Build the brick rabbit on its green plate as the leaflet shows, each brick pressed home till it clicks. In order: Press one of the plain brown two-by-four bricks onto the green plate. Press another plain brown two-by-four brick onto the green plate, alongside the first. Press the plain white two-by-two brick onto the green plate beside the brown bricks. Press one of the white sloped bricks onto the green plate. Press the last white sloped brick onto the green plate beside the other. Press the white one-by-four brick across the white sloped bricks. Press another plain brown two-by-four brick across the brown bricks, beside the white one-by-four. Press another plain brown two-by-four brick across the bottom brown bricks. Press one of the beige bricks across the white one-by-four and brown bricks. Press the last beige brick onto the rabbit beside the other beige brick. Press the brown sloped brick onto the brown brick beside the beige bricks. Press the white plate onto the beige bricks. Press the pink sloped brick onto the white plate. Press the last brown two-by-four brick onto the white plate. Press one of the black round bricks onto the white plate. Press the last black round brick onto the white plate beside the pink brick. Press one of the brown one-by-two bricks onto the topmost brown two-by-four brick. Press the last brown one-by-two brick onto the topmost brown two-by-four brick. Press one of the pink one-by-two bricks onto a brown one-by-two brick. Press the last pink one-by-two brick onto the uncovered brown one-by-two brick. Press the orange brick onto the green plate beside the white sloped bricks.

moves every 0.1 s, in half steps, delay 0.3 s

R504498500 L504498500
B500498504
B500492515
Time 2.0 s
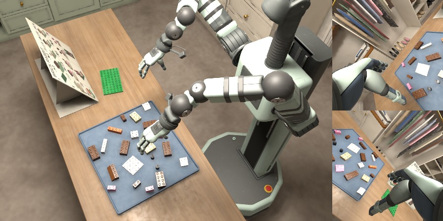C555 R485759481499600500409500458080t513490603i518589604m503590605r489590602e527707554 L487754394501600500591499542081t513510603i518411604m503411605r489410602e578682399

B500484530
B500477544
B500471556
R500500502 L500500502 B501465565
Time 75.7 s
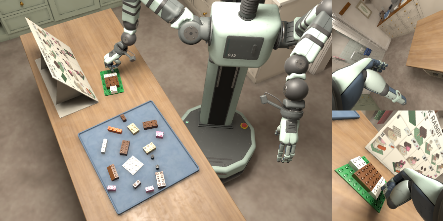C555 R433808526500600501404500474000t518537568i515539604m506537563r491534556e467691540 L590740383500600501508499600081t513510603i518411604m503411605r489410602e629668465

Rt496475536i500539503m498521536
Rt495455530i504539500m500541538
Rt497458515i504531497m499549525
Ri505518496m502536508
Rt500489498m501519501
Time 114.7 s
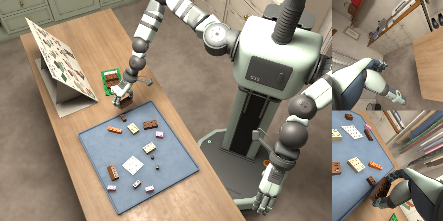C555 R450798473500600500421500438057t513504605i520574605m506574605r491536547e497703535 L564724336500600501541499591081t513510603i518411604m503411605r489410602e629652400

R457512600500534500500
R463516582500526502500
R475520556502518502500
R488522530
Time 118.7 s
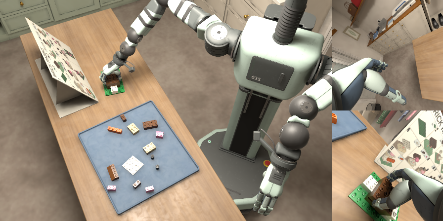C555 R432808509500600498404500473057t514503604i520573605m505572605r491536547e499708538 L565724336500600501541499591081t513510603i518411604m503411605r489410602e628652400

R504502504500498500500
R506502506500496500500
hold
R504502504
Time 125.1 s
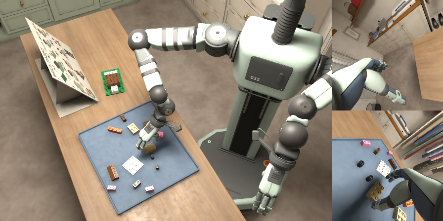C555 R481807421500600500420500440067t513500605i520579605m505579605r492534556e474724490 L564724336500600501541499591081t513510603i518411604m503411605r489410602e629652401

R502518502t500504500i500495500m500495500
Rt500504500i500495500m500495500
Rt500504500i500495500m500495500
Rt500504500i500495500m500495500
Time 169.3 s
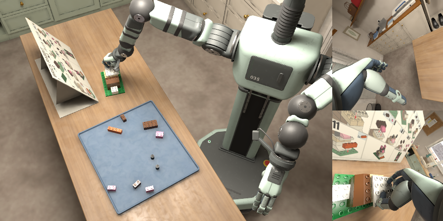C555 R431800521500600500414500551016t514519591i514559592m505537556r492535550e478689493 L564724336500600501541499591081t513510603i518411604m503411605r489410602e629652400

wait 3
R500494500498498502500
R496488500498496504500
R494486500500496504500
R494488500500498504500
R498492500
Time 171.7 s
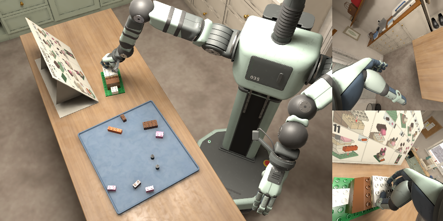C555 R429801521496600500413497549016t514519591i514559592m505537556r492535550e478691494 L564724336500600501541499591081t513510603i518411604m503411605r489410602e629652400

Ri501494498m500501499r500501499
Rt500505499i501493498m500501498r500501498
Rt500506499
Ri501492498m500500498
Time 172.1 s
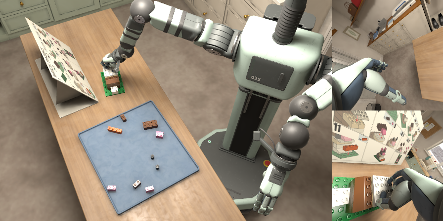C555 R429801521496600500413496549016t514519590i514559591m505537556r492535550e477692495 L565724336500600501541499591081t513510603i518411604m503411605r489410602e628652400

hold
Rt500505499i501494498
R504506502t500502500i500498500
R502500502t500499500i500501500m500500501
R502498500
R502496500t500499500i500502500
R504490500t500498500
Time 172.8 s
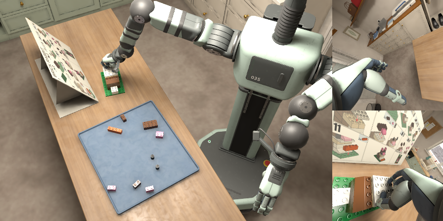C555 R429801521496600500413497549016t514519590i514559591m505538553r492536548e477691495 L565724336500600501541499591081t513510603i518411604m503411605r489410602e628652400

R504484500t500496500i500503500
R504474500t500497500m500499503r500499503
R502466502i500503500m500500505r500498505
R502470502m500500505r500498505e504482482
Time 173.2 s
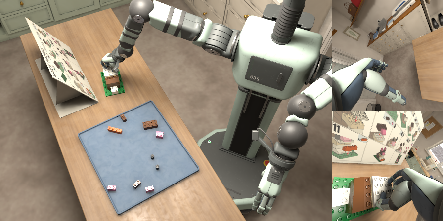C555 R429800521496600500413497549019t514518590i514561591m505538554r492536548e478691494 L564724337501600501541499591081t513510603i518411604m503411605r489410602e629652401

R502480502m500500505r500499505e500492478
R502490502m500499504
hold
Rr500500501
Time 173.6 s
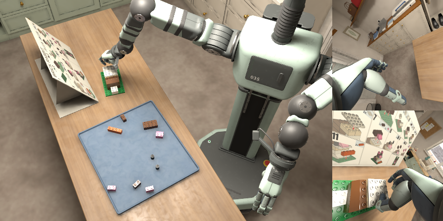C555 R429795521496600500413497549023t514515590i514564591m505537559r492534552e479686491 L564724336500600501541499591081t513510603i518411604m503411605r489410602e629652400

hold
Ri499500500
Rt508504503i499505502m500500504r500500501
Rt529520502i500523506m499506523r500498511
Rt541537493i504543500m498539543r497517538
Rt536552480i505545492m498584526r495559542
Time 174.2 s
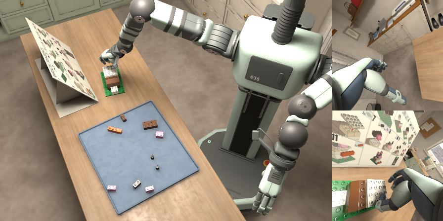C555 R429794521496600500413497549022t514515590i514564591m505536562r492534555e479686489 L564724336500600501541499591081t513510603i518411604m503411605r489410602e629652400

Rt512555470i508534485m500587500r494586517
Rt494542473i506514491
Rt491521484i504504496m501521484
Rt495503499i500494506m500501500r500509493
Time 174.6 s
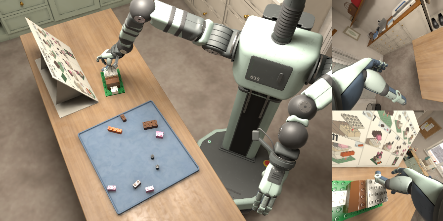C555 R429794521496600500413497549032t559555583i517609591m503590607r488563600e479686489 L564724336500600501541499591081t513510603i518411604m503411605r489410602e629652400

Rt496489509i494471519m499471517r500486509
Rt490477513i492444522m499428511r503446513
Rt479467509i495433514m501415476r505421487
Rt470462497i499449503m502439458r505434459
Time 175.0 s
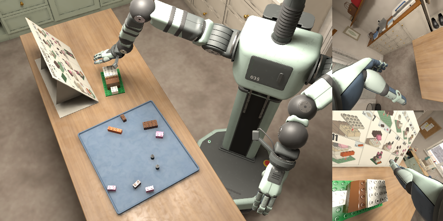C555 R429794521496600500413497549024t553584563i521615588m504626589r486617587e479686489 L564724336500600501541499591081t513510603i518411604m503411605r489410602e629652400

Rt478473494i501470496m502476463
Rt486484494i500490498
Rt494496497i500496499
Rt497498499i501497499r500500498
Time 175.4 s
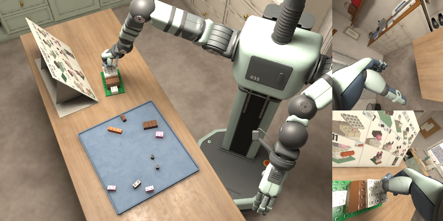C555 R429794521496600500413497549000t528549572i514547607m505538570r491535570e479686489 L564724336500600501541499591081t513510603i518411604m503411605r489410602e629652400

R504500496500500498500i500499500
R506504492500500496500t499498499i500499500
R506508490500500494500t499498500
R504512492t499499500
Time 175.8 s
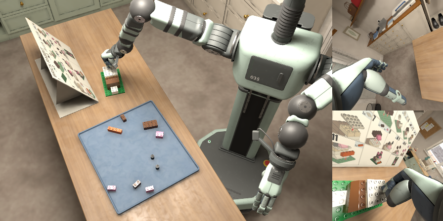C555 R429794521496600500413497549000t519539568i515540605m505536563r491534556e479686489 L564724336500600501541499591081t513510603i518411604m503411605r489410602e629652400

R504514496500500498500
R504514502
R506512502
R508516502
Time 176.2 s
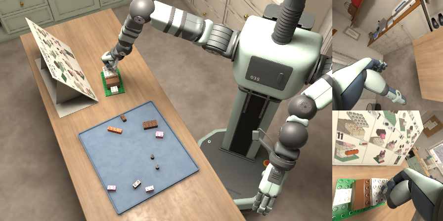C555 R430797519500600500413500549000t518537567i515540604m505536563r491534556e478687489 L564724336500600501541499591081t513510603i518411604m503411605r489410602e629652400

R508522502
R510526502
R512532502
R514536502
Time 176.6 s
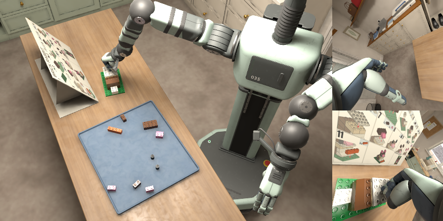C555 R429797519498600500413498549000t517537568i515538604m505536563r491534556e478688490 L565724336500600501541499591081t513510603i518411604m503411605r489410602e629652400

R508532504
R512536502i499507502
R512536502i499508503
R512534500498502494500
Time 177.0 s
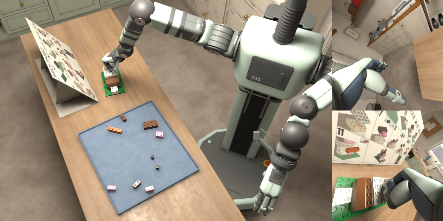C555 R430799519498600500413498548000t517537568i515535603m505536563r491534556e477690490 L565724336500600501541499591081t513510603i518411604m503411605r489410602e628652400

Ri498510503
hold
Ri498511503
Ri498512504
R512532502i498513504
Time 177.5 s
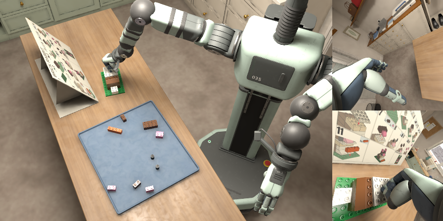C555 R430800520497600500413497549000t517536568i515535603m505536563r491534556e477691491 L565724336500600501541499591081t513510603i518411604m503411605r489410602e628652400

R508522500
R506512498i498511503
R502506498i498512503
R500500498
R500490500i498510503
